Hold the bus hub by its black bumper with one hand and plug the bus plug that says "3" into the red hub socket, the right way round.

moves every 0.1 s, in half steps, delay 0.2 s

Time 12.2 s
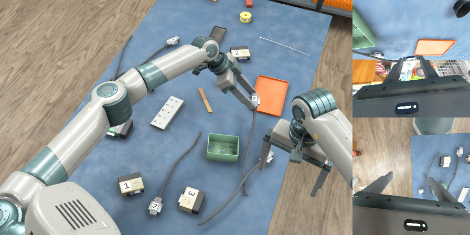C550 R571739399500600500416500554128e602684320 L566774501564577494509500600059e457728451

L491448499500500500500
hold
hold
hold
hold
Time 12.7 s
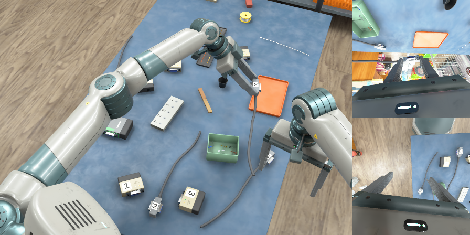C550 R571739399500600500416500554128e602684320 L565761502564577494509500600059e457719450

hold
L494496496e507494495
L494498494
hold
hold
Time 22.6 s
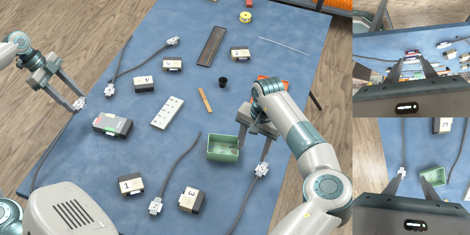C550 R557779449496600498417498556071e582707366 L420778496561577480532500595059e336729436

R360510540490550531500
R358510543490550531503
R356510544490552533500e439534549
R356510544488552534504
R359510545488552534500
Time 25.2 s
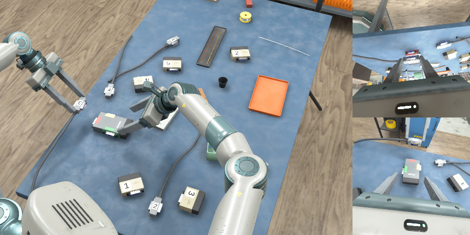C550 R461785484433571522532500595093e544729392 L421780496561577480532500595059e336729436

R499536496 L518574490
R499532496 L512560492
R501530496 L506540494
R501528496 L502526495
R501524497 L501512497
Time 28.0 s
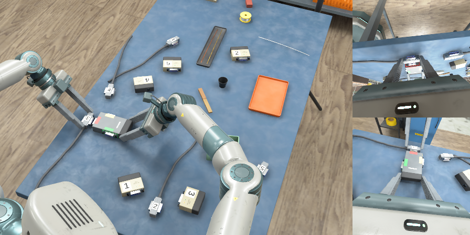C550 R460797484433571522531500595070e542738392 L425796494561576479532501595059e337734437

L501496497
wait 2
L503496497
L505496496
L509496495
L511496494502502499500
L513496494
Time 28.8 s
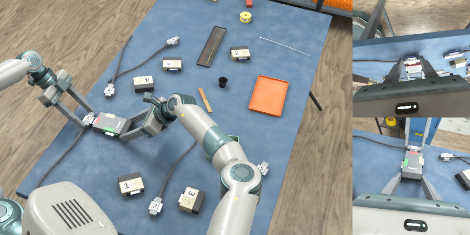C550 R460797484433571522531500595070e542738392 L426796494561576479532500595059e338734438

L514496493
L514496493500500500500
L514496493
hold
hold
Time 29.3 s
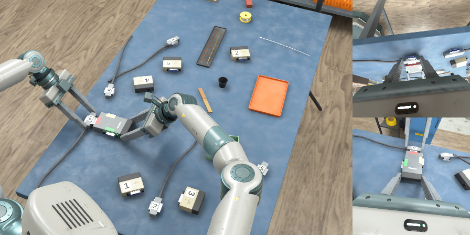C550 R461797484433571522531500595070e542738392 L428796494560577480532500595059e338734438

hold
L514498491
L516498490498502494500
L521498488
L526498489497502492500
L530498488497500492500
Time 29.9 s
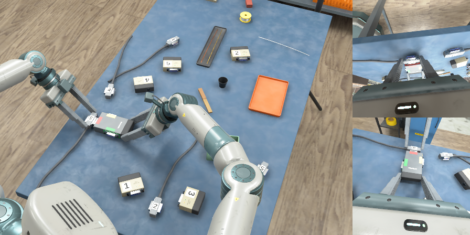C550 R461797484433571522531500595070e543738392 L428796494560577480532500595059e338734438

R487498498500500500500 L533498484497500491500
L533498484497502491500
L533498484497502491500
hold
hold
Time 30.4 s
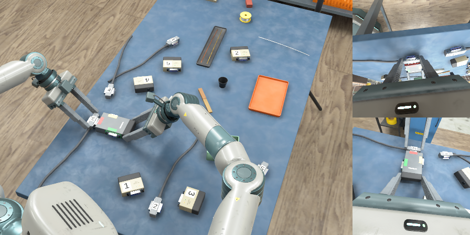C550 R463797483433571521530500595070e543737392 L430796493562576480531500595059e338734438

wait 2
L518498490499502496500
L510498492
L499498496500502500500
L489498500501502502500
L485496501501502504500
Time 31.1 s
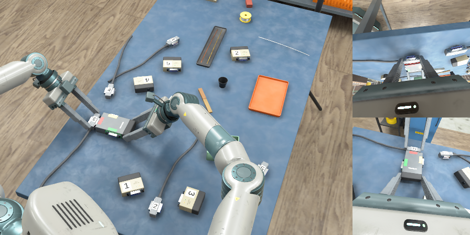C550 R463797483434572521531500595070e543737392 L431796493563575479532500595059e338735438

L485496501
L490498501
hold
L496498499501500502500
hold
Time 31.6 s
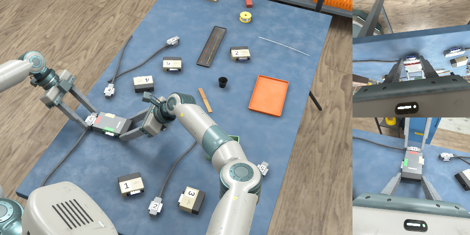C550 R460797484433571522531500595070e542737392 L428796493562576479532500595059e338734438

hold
hold
L499498498
R502498495501498502510 L503500497501500502510
R502498495501498502508 L503500497501500502509
L503498497
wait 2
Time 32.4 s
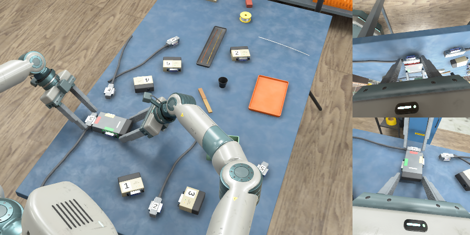C550 R460797484433571522531500595078e542737392 L429796493561576479532500595068e338735438

R503492497 L497494499
R509488495 L494488500
R516478492 L486476503
R524466490 L480462503e498484501
R530448488 L473442507
R535430486 L468424507
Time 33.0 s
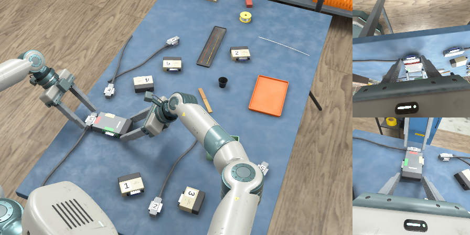C550 R461796483432571521531500595078e543737392 L428794494561577479532500595068e338734438

R533414486 L469410509
R531406487 L472404505
R524418490 L479420505
R518438492 L486440503
R510464492500500500500 L492466501
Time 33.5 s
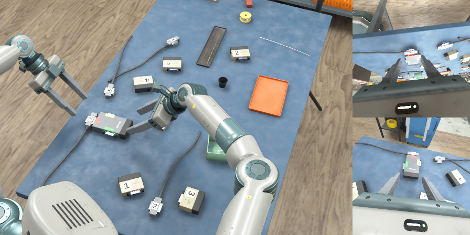C550 R468781481433571522531500595078e550728389 L422779496561577480532500595068e336729437

hold
hold
hold
hold
hold
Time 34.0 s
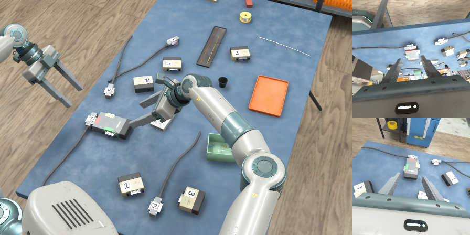C550 R470774480433571522531500595078e553723388 L419772497561577479532500595068e336728437

hold
hold
hold
hold
hold
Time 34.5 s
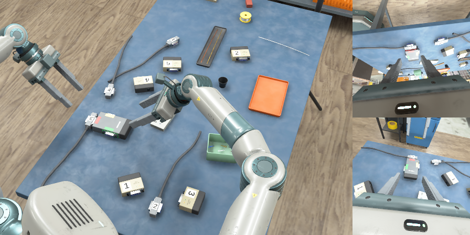C550 R470774480433571522531500595078e553723388 L419772497561577479532500595068e336728437

hold
hold
hold
hold
hold
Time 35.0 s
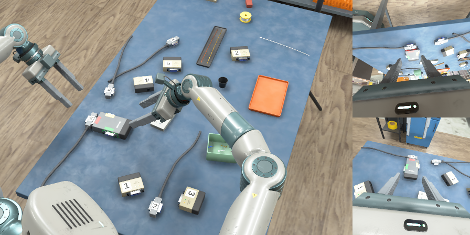C550 R470774480433571522531500595078e553723388 L419772497561577479532500595068e336728437

done
